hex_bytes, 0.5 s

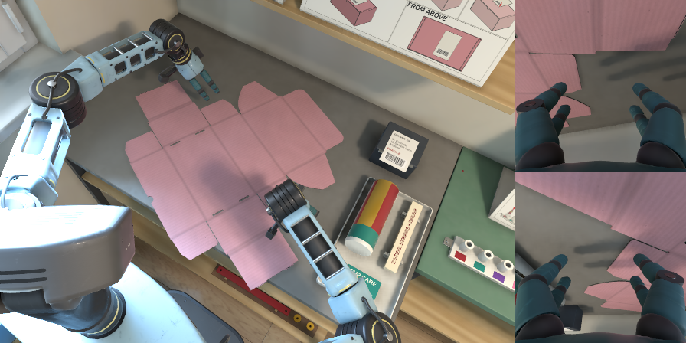R 141 902 386, 21 93 31, -82 0 57, 90, tips 19 -52 131, 19 53 131, -19 53 131, -19 -53 131. L -121 873 783, 31 93 20, -53 0 85, 89, tips 19 52 131, 19 -53 131, -19 -53 131, -19 53 131. Base. Camera 940, 5 88 48, 100 -5 0

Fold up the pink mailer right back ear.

8157FA831800800800A048009096FC8006FD7078006FB7048009057048A27FD99A80A7EE7FDA208007076FC8009027028009027028006FE702800800800
